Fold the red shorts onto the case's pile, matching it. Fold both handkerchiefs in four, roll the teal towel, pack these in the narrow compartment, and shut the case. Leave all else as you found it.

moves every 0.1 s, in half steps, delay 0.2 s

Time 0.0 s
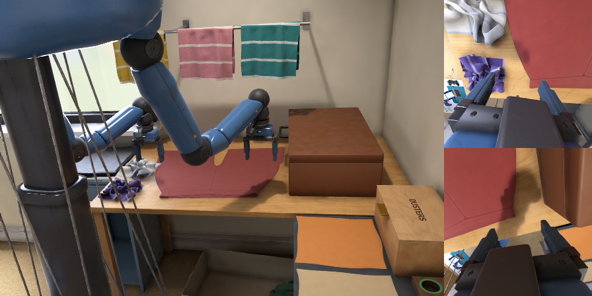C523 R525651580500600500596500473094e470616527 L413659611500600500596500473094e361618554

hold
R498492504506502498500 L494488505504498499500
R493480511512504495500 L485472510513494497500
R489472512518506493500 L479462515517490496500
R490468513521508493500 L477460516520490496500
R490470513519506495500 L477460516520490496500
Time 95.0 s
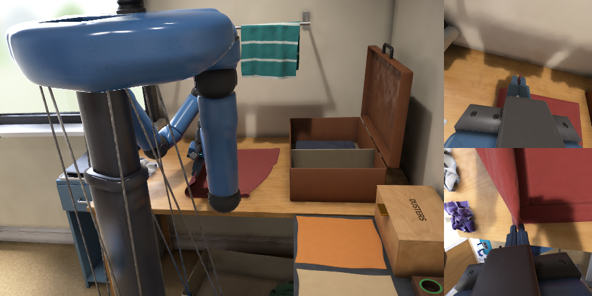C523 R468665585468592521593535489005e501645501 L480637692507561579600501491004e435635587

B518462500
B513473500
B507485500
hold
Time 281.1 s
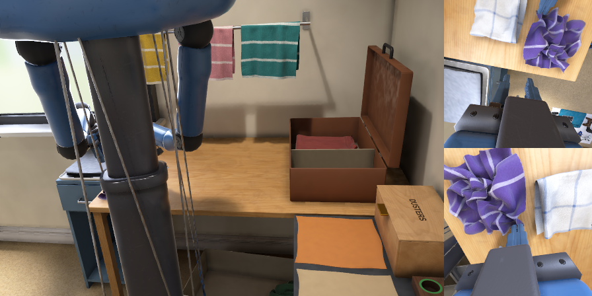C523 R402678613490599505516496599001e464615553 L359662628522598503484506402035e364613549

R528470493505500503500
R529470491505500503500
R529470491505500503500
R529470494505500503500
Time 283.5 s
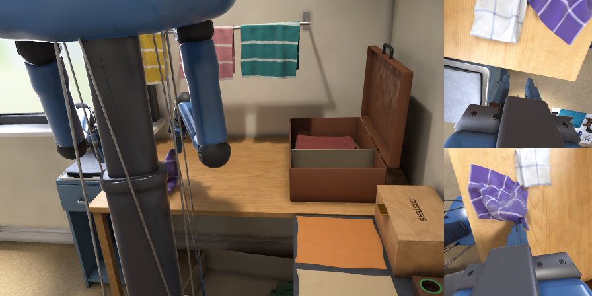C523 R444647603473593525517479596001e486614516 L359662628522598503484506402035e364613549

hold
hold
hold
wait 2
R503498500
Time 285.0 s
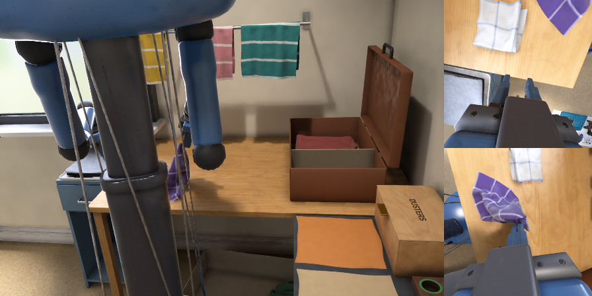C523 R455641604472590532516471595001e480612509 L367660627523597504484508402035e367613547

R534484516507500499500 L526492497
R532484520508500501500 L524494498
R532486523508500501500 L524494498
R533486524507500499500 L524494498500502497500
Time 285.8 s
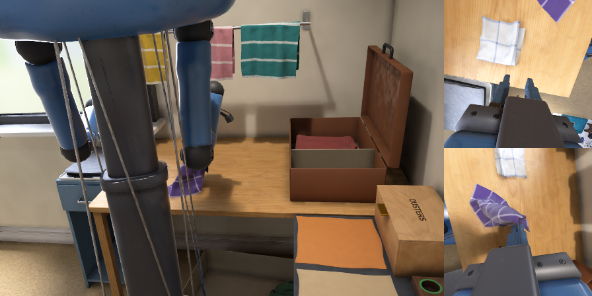C523 R470634612469586541515462591001e472614516 L378657626524597505483509402035e370614545

R524490532506500501500 L526494497
R522492533504500499500 L526494497500500497500
R522492533504500499500 L524494498
R522492533 L524494498502500499500
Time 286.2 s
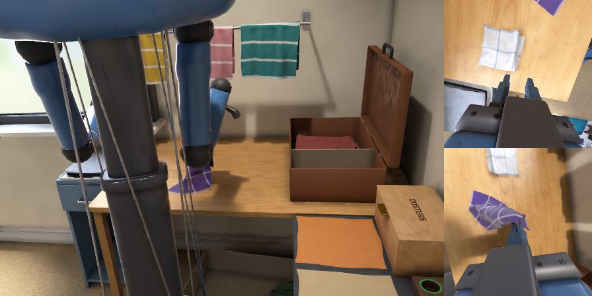C523 R475632618469584544515459590001e472616524 L384656626524597505483510402035e371614544

R521492532 L522494498
R511494519502500499500 L514496498
L504498499
hold
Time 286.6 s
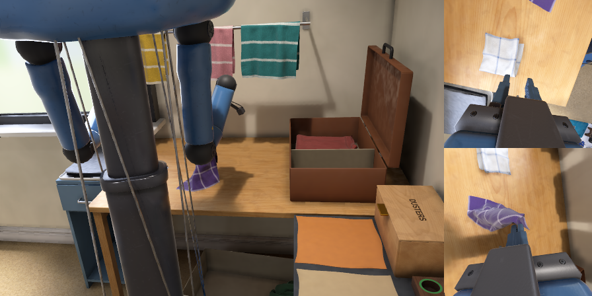C523 R480630625469584545514457589001e474617531 L389654625525597506484511402035e372614544

hold
hold
hold
hold
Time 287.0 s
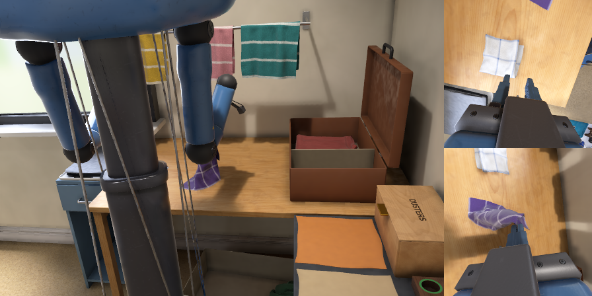C523 R480630625470584546514457589001e474617531 L389654625526596506484511402035e372614544

hold
hold
hold
hold
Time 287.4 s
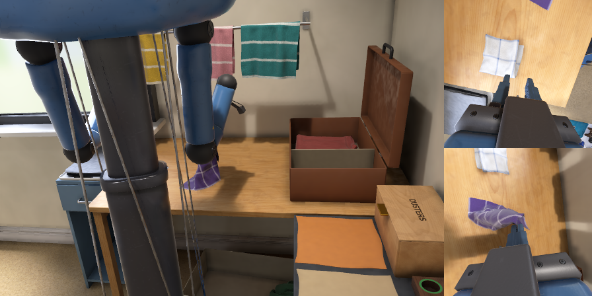C523 R480630625470584546514457589001e474617531 L389654625525597506484511402035e372614544

hold
hold
hold
hold
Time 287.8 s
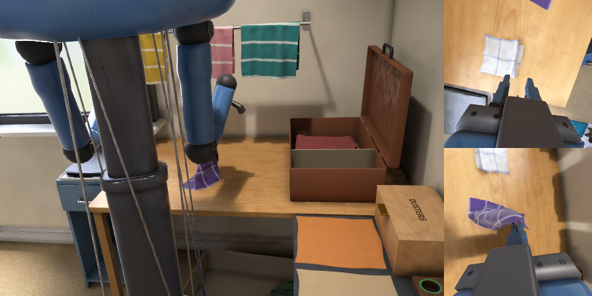C523 R480630625470584546514457589001e474617531 L389654625525596506484511402035e372614544

hold
hold
hold
hold
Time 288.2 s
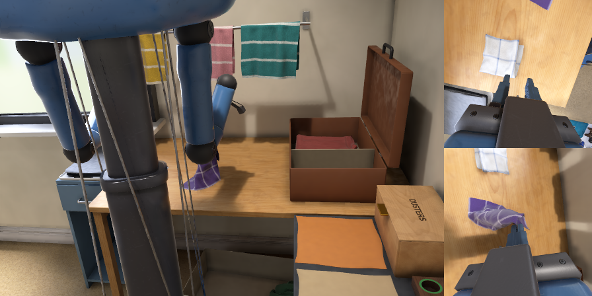C523 R480630625470584546514457589001e474617531 L389654625525596506484511402035e372614544

hold
hold
hold
hold
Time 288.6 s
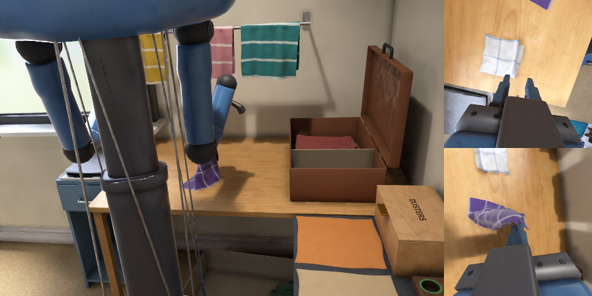C523 R480630625470584546514457589001e474617531 L389654625525597506484511402035e372614544

hold
R500500500
R496500501 L494498499 B500499498
R490500503 L489498499500498500500 B500498496
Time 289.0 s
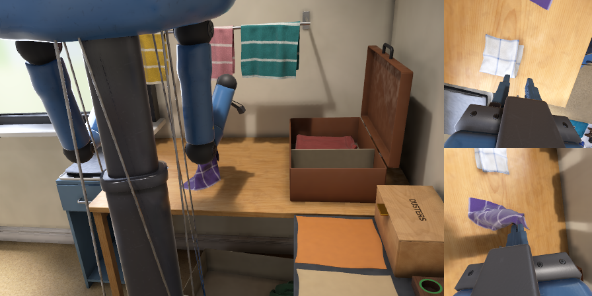C523 R480630625470584546514457589001e474617531 L389654625525596506484511402035e372614544

R485500504500498500500 L485500497 B499497494
R481500505501496502500 L479500494500496500500 B499496491
R475498508501494502500 L474500493500496500500 B499495489
R468498508500494500500 L470500491500496500500 B499495487
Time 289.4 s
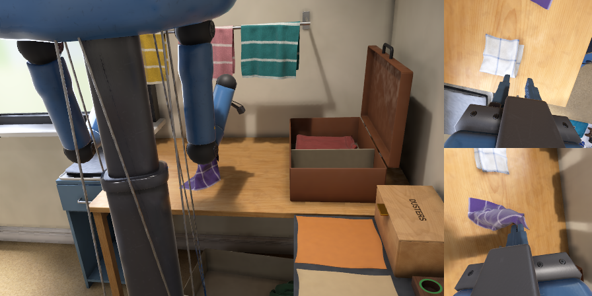C523 R480631625470583546515457589001e476617530 L389654625526596506484511402035e373615544

R463500512500494500500 L464500491500494500500 B499494485
R458500512500494500500 L458500490500492500500 B499493483
R455498511500492500500 L455500490500492500500 B499492482
R453498513501492502500 L454498489500492500500 B499492480
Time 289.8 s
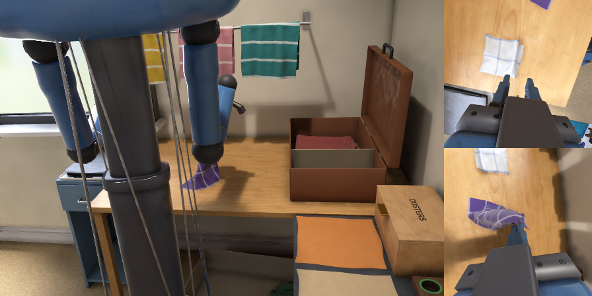C523 R480631625470584546514457589001e481617529 L388654625526596506484511402035e375615544

R452500514501492502500 L450498487500492500500 B498492479
R447500515500492500500 L447500487500492503500 B498491478
R445498515500490500500 L446500488501492502500 B498490478
R445498515500490500500 L446500488500490500500 B498490477
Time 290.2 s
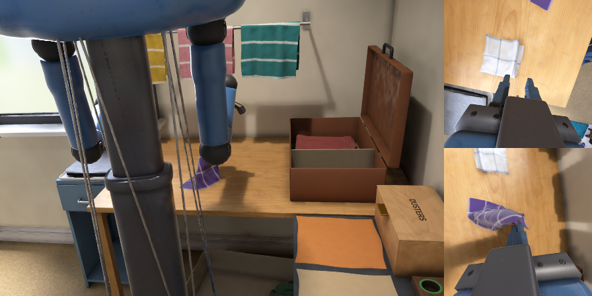C523 R480631625470584546515457589001e488617528 L389654625526596506483511402035e379616544

R446500516500492500500 L444500486498490501500 B498491477
R446500516501490502500 L444500486498492501500 B498491477
R445498515501490502500 L446500488500492500500 B499491477
R445498515500492500500 L446500488500490500500 B499491478
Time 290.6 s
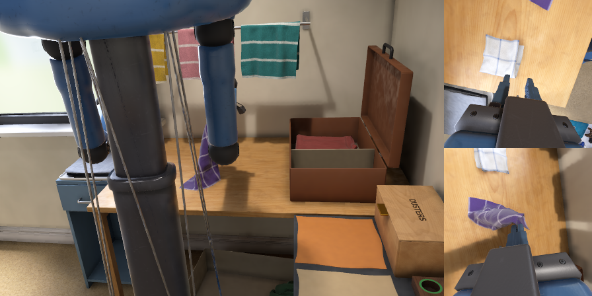C523 R480631625470584546515457589001e494617527 L389654625526596506483510402035e384616545

R449500514500492500500 L449500488500492500500 B498491479
R452500514500492500500 L451500488500492500500 B498491480
R455498511501492502500 L456498487500492500500 B499492481
R459498510501492502500 L460498489501494502500 B499493482
